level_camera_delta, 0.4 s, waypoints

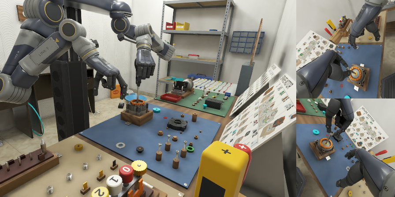R -131 188 594, 0 100 0, 99 0 -13, 86, tips 15 -4 124, 23 97 126, 7 97 125, -10 40 66, -22 39 60. L -30 162 695, -9 100 -2, -21 0 98, 3, tips 16 -34 125, 15 -60 126, 7 -44 68, -10 -41 61, -21 -40 55. Base. Camera 332, 2 32 95, 100 -6 0

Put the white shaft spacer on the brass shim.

R500500500t500499500i500501500m500500500r500500500l500500499 L500511500500500500498t501494498i501506498m500500500r500500500l500500500 B500500500
